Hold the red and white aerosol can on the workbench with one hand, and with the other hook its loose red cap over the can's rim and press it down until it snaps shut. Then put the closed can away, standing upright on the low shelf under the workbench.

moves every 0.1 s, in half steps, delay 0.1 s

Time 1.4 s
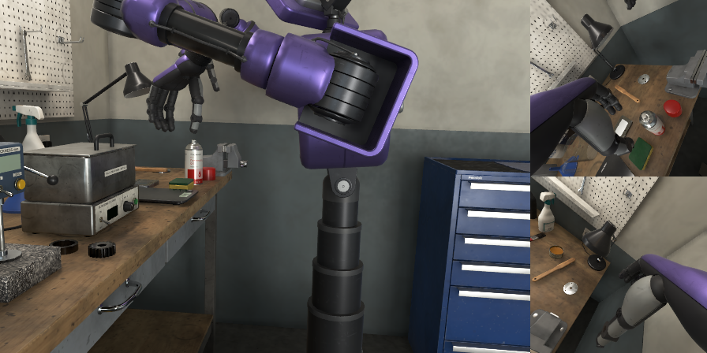C510 R420485745500600500401500511168t526482716i537682718m507683719r478684713l451681680e544487772 L427525633499600497580499440091t527477718i536361719m507359719r478359713l452354691e424452495

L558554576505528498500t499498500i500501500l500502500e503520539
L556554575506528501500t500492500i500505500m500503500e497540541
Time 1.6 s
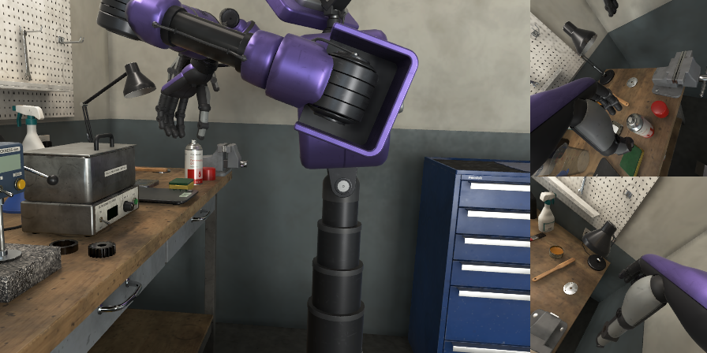C510 R419485745501600500401500511168t526482716i537682718m507683719r478684713l451681680e544487772 L433531641499600497573498432087t527474718i536362719m507360719r478360713l452357691e425452501

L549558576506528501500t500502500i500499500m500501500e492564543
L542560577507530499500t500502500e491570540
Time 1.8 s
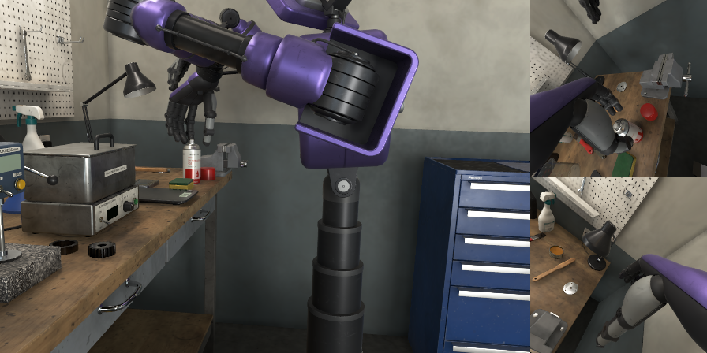C510 R420485745500600500401500511168t526482716i537682718m507683719r478684713l451681680e544487772 L439537649499600497565498424083t527471718i536364719m507362719r478360713l452357691e426454508

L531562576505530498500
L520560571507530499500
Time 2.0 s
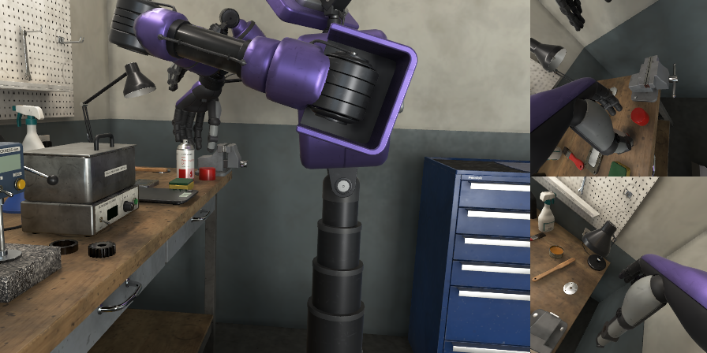C510 R420485745500600500401500511168t526482716i537682718m507683719r478684713l451681680e544487772 L443544658500600497556497417086t526474718i536362719m507362719r478360713l452357691e427459514

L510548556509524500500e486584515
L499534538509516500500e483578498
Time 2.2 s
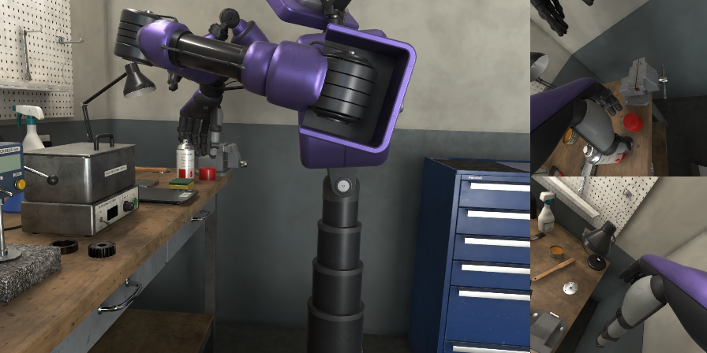C510 R420485745500600500401500511168t526482716i537682718m507683719r478684713l451681680e544487772 L445550665500600496546497411087t526474718i536362719m507362719r478360713l452357691e427465520

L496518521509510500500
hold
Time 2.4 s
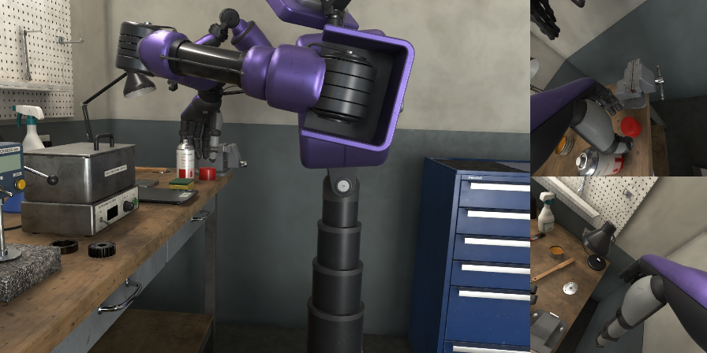C510 R420485745500600500401500511168t526482716i537682718m507683719r478684713l451681680e544487772 L444553669500600497541498409087t526474718i536362719m507362719r478360713l452357691e427471522

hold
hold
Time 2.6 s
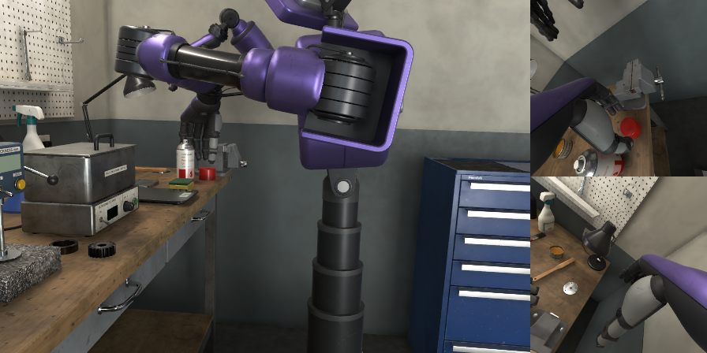C510 R419485745500600500401500511168t526482716i537682718m507683719r478684713l451681680e543488772 L444554669500600499540499408087t526474718i536362719m507362719r478360713l452357691e426473521

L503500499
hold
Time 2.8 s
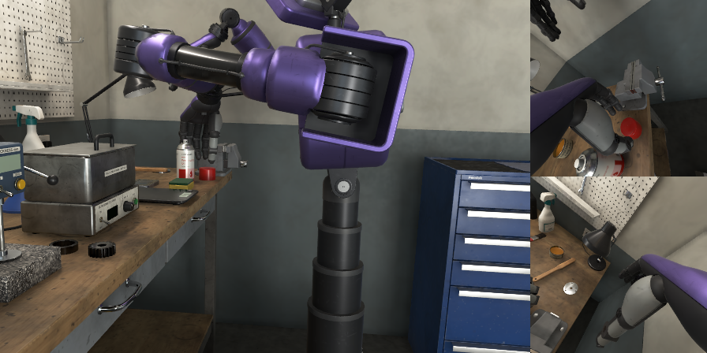C510 R420485745500600500401500511168t526482716i537682718m507683719r478684713l451681680e543488772 L444554669500600500540500408087t526474718i536362719m507362719r478360713l452357691e426474521

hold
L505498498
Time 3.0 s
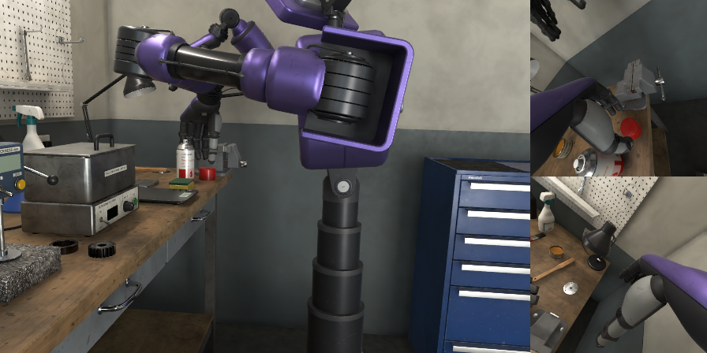C510 R419485745500600500401500511168t526482716i537682718m507683719r478684713l451681680e543488772 L444554669500600500540500408087t526474718i536362719m507362719r478360713l452357691e425474521

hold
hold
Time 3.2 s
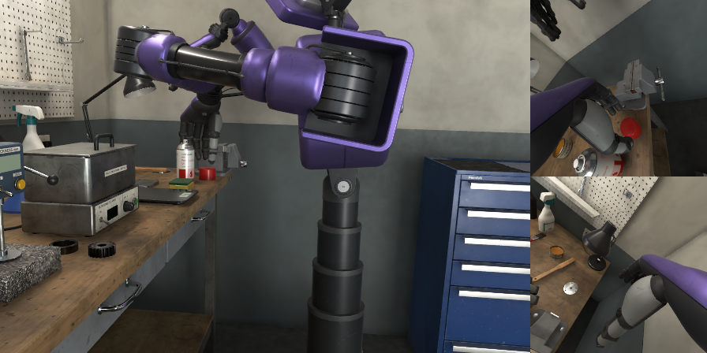C510 R420485745500600500401500511168t526482716i537682718m507683719r478684713l451681680e543488772 L444554669500600500540500408087t526474718i536362719m507362719r478360713l452357691e426474521

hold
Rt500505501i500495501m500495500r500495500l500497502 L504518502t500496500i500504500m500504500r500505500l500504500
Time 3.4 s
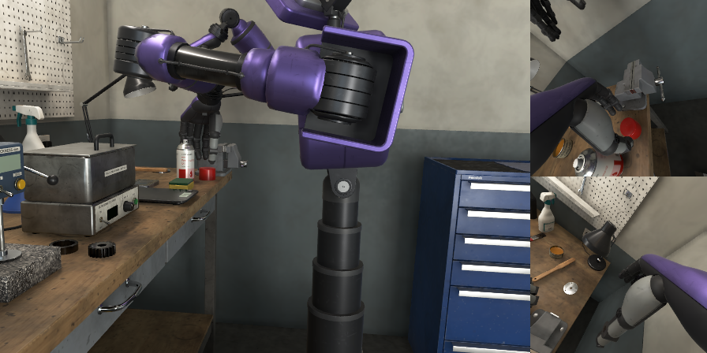C510 R420485745500600500401500511168t526482716i537682718m507683719r478684713l451681680e543488772 L444554669500600500540500409087t526474718i536362719m507362719r478360713l452357691e425474521

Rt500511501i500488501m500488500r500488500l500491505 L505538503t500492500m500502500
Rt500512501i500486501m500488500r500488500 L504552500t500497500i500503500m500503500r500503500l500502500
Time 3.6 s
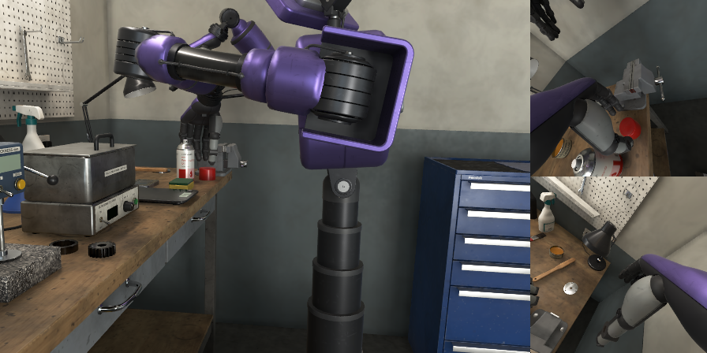C510 R420485745500600500401500511168t526485717i537678719m507680719r478681713l451679681e543488772 L444556669500600500540500408083t526473718i536364719m507364719r478363713l452359691e425474521

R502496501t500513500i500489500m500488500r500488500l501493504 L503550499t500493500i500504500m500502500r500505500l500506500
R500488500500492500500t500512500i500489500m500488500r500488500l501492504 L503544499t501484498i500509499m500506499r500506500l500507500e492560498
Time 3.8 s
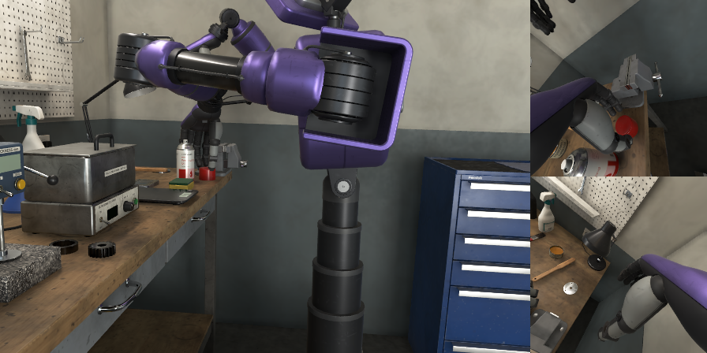C510 R420485745500600500401500511150t526494718i537668720m507671719r478672713l451672685e543488772 L444562670500600500540500408078t526469718i536365719m507365719r478365713l452360691e425478521

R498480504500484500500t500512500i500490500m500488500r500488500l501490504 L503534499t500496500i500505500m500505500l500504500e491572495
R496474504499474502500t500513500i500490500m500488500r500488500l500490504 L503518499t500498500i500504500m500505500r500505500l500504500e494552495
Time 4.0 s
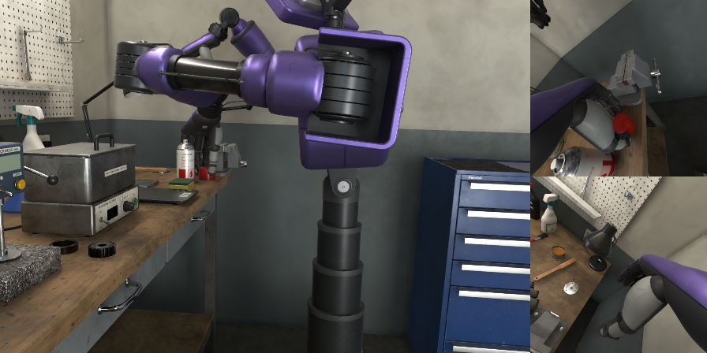C510 R419484745501600500400501506134t526502718i537661720m507663719r478663713l452667687e543488772 L444567670500600500540500408064t527460717i536371719m507368719r478369713l452366691e425482522

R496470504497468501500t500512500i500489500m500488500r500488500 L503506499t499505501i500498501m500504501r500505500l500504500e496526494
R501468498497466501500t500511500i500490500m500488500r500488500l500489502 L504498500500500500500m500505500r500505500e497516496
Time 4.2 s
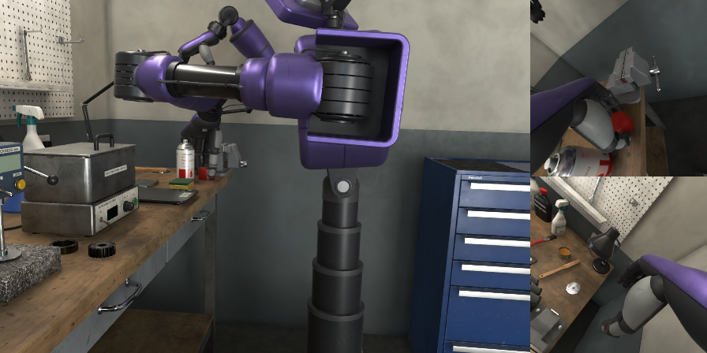C510 R418481746500600500400500495119t526510718i537655720m507656719r478656713l452661689e541487772 L444568670500600500540500409065t527462717i536372719m507371719r478372713l452368691e424488521

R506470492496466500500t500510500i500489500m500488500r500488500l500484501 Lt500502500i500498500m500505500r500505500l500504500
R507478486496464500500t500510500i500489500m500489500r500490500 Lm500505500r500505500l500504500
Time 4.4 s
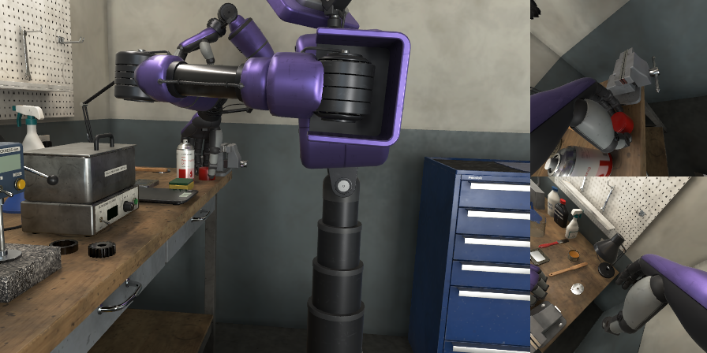C510 R419478745501600499402500482105t526517718i537648720m507648719r478648713l452653691e538486772 L445568669500600500540500409065t526463718i536370720m507374719r478375713l452370691e424488521

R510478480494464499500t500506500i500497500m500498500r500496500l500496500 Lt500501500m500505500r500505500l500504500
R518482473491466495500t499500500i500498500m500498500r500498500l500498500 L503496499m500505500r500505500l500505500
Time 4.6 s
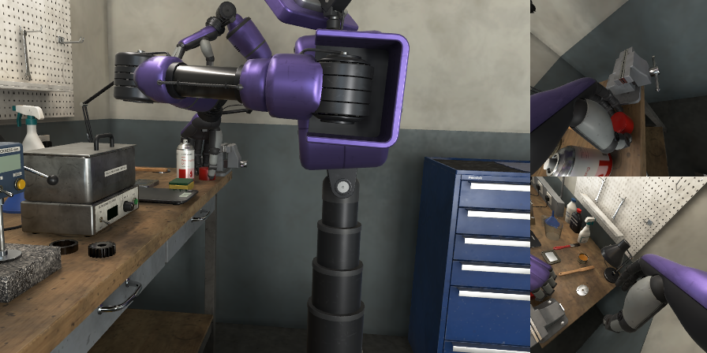C510 R419476744501600497405500468092t526523718i537641720m507641719r478641713l452644691e534486771 L444569670500600500541500409065t526464718i536370719m507377719r478379713l452373691e424488521

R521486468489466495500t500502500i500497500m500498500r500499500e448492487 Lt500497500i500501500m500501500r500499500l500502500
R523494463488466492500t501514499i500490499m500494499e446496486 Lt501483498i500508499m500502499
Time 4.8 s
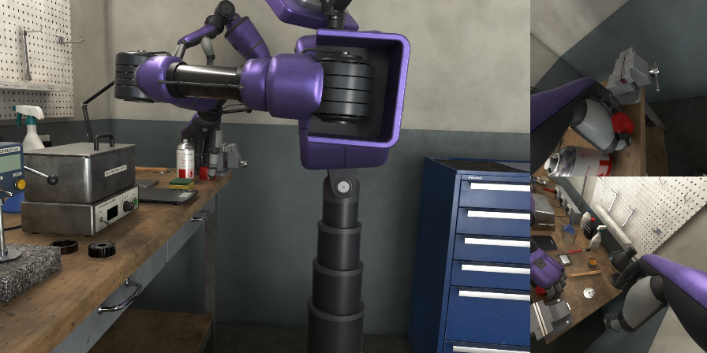C510 R421474740503600493411500455092t526523718i537641720m507641719r478641713l452644691e531486770 L445568670500600500540500409065t526465718i536370719m507379720r478382713l452376691e424488522

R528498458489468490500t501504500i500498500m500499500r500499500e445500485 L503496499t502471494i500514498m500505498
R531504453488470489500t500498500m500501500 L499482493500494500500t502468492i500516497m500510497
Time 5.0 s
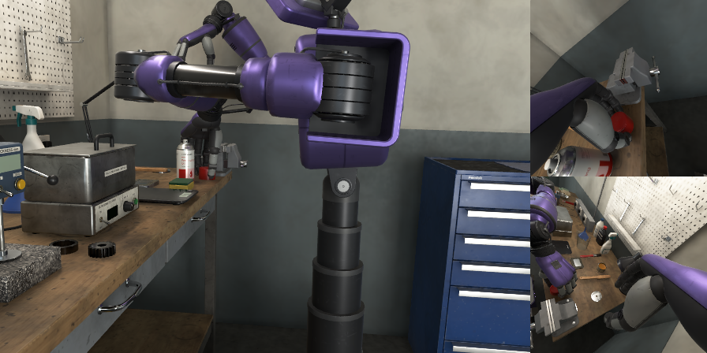C510 R424473736506599490417499444079t527531717i537635719m507637719r478640713l452643691e529485770 L444568670500600500540500409058t527459717i536374719m507377720r478379713l452376691e424488522

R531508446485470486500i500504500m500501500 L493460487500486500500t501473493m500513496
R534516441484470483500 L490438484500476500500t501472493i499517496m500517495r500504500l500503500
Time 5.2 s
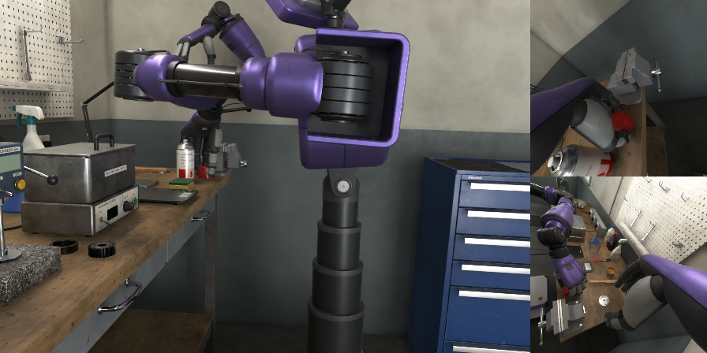C510 R427474731511598487424499435085t527527717i537638720m507639719r478640713l452643691e526486769 L444566669500600501543501410054t527455716i537375719m507376720r478379713l452376691e424487521

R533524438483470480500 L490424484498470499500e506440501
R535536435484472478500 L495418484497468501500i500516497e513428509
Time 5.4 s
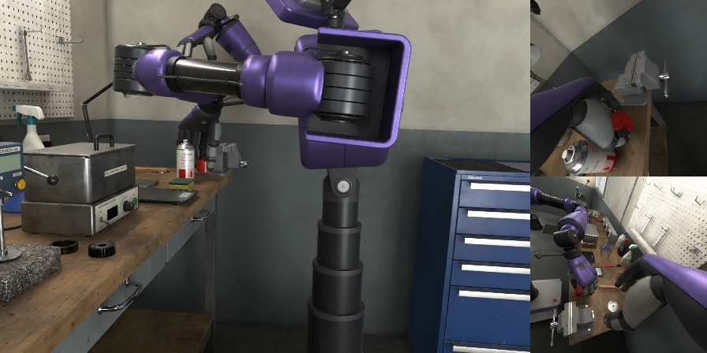C510 R431476724518597483433499426087t526525717i537638719m507639719r478640713l452643691e524487768 L442559667500600501552501415052t527455716i536376718m507378719r478381713l452377691e424484520

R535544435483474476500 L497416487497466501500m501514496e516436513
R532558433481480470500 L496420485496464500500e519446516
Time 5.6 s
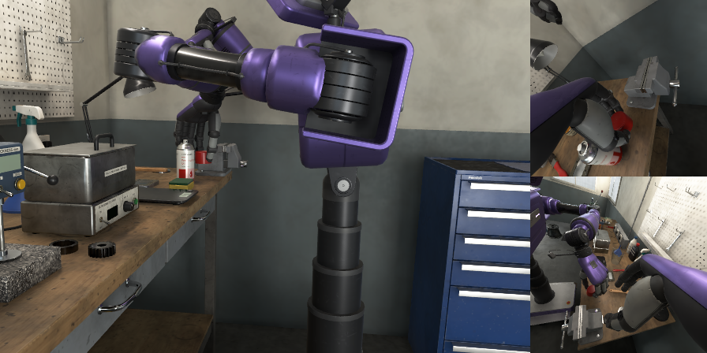C510 R435480717527594480441500419087t526525717i537638719m507639719r478640713l452643691e522489768 L442551665500600502563501422051t527455716i536378718m507380719r478382713l452378691e425475521

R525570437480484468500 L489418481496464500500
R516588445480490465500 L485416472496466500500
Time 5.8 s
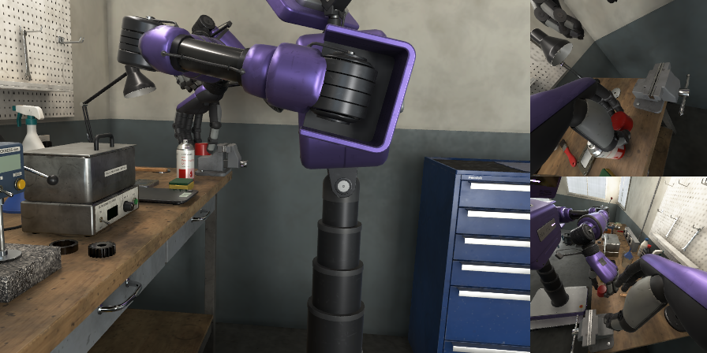C510 R438486710538590477447500415087t526525717i537638719m507639719r478640713l452643691e520492768 L440542664501600502573501432050t527455717i537378719m507380719r478383713l452379691e428468522

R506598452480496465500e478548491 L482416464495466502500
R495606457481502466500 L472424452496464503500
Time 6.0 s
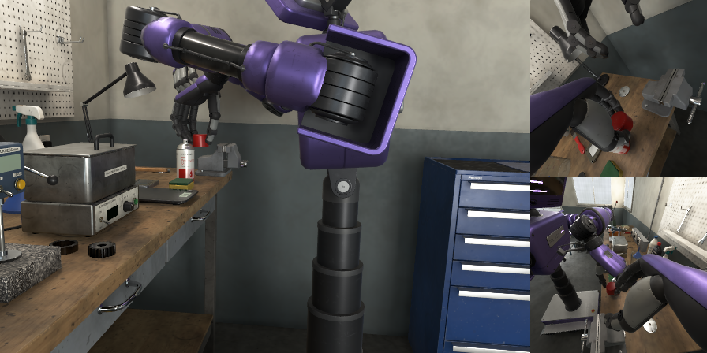C510 R440495704549583472451500413087t526525717i537638719m507639719r478640713l452643691e519497767 L438534660501600502581501442050t527455717i537378719m507380719r478383713l452379691e429462523

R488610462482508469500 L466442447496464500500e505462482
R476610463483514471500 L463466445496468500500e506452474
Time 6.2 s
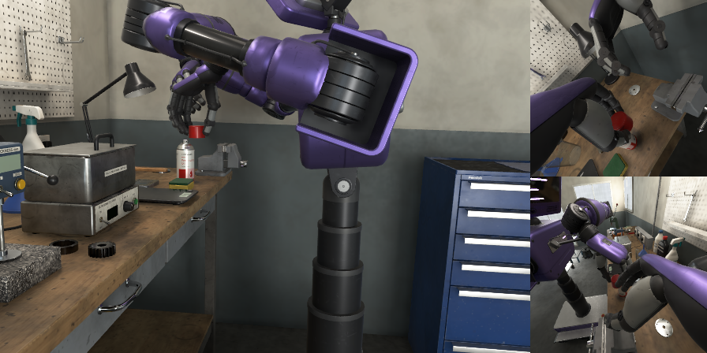C510 R440505700559574467451500413087t526525717i537638719m507639719r478640713l452643691e519501767 L435526655500600502589501454050t527455717i537378719m507380719r478383713l452379691e431457522

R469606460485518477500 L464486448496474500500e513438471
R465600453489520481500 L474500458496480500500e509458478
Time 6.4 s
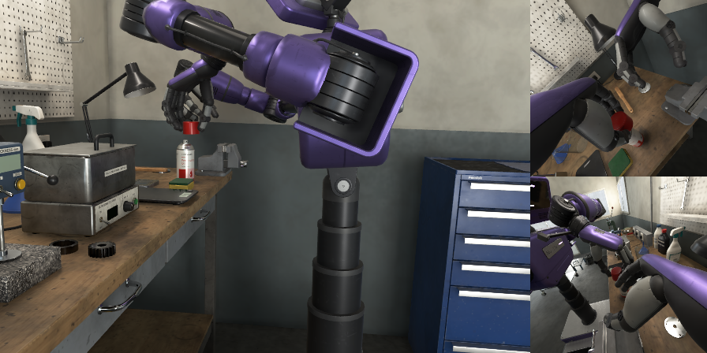C510 R437516695564565460447500415087t526525717i537638719m507639719r478640713l452643691e519506767 L431524650500600502593501464050t527455717i537378719m507380719r478383713l452379691e432451519

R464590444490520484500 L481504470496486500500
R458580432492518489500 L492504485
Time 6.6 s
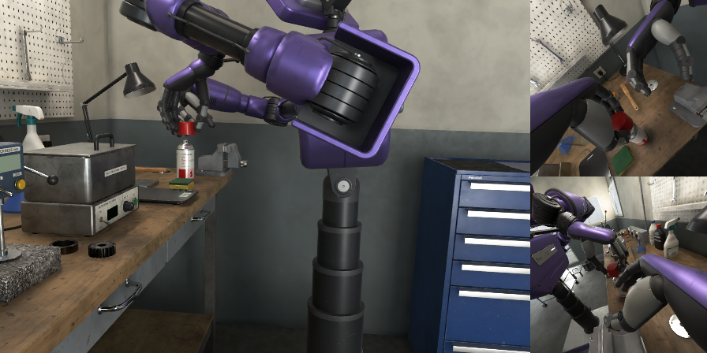C510 R433526690566558453442500418087t526525717i537638719m507638719r478640713l452643691e519511766 L428524645500600502596500471050t527455717i537378719m507380719r478383713l452379691e433444516

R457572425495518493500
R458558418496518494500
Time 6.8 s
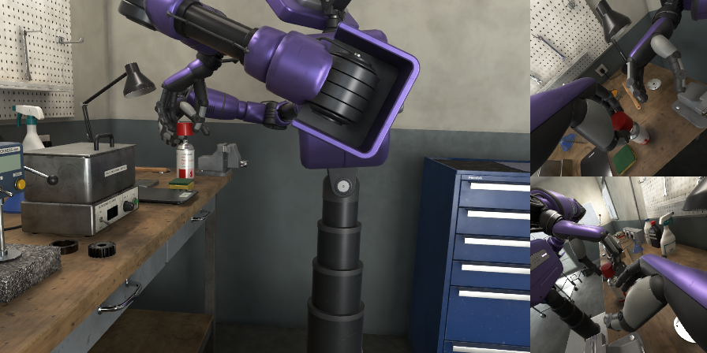C510 R428534682566553447438500422087t526525717i537638719m507638719r478640713l452643691e518515765 L427525644501600501596500472050t527455717i537378719m507380719r478383713l452379691e433444515

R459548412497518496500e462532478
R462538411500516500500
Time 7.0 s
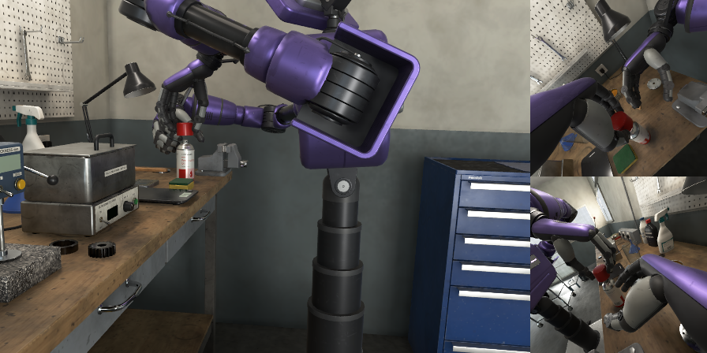C510 R423539673565550443434500425087t526525717i537638719m507638719r478640713l452643691e515519763 L427525644501600500596500472050t527455717i537378719m507380719r478383713l452379691e433444516

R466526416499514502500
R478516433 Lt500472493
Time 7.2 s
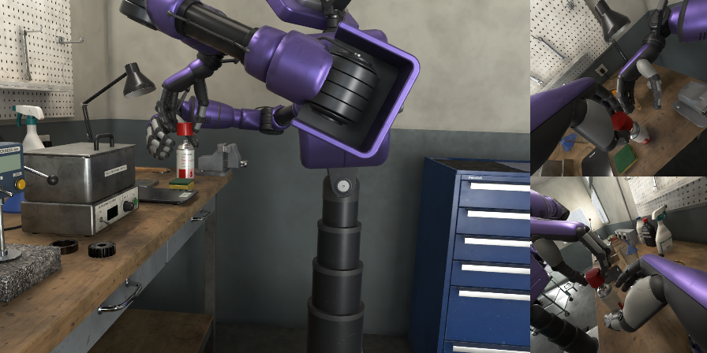C510 R419543664563549440431501427087t526525717i537638719m507638719r478640713l452643691e513521762 L427525644500600500596500472050t527455717i537378719m507380719r478383713l452379691e433444516

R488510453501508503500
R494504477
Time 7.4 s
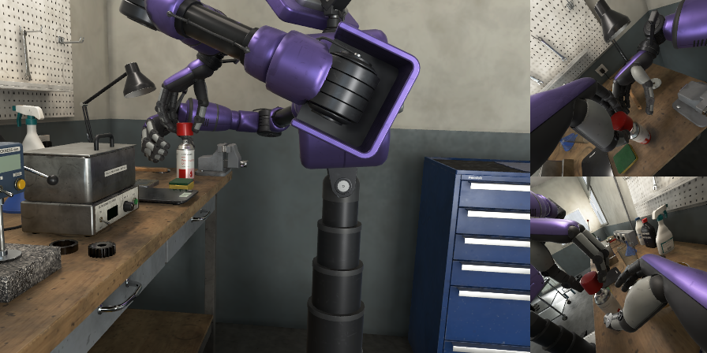C510 R416544657562549439430500428087t526525717i537638719m507638719r478640713l452643691e510524760 L427525644500600500596500472050t527455717i537378719m507380719r478383713l452379691e433444516

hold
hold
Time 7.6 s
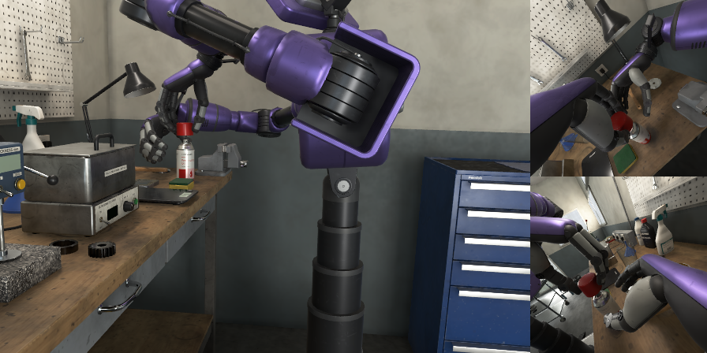C510 R415545655561550439429500429087t526525717i537638719m507638719r478640713l452643691e509524760 L427525644500600500596500472050t526455717i537378719m507380720r478383713l452379691e433444516

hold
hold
